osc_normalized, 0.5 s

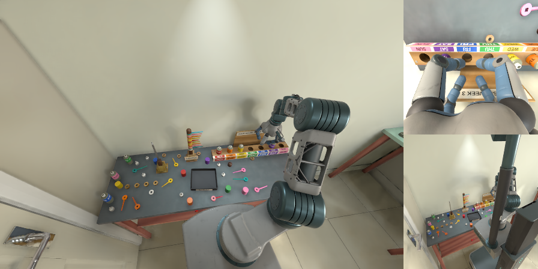R 482 -359 126, 8 -1 -100, 77 64 5, 40, tips 0 -29 157, 29 0 158, 0 30 157, -29 0 158. Base. Camera 18 145 789, 66 -16 -73, -23 -97 0

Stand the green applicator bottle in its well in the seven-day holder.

[-0.086, 0.755, 0.018, 0.006, -0.014, -0.004, 0.50, 0.000, 0.000, 0.000, 0.000, 0.000, 0.000, 0.000, 0.000, 0.000, 0.000, 0.000, 0.000, 0.000, 0.000, 0.000]
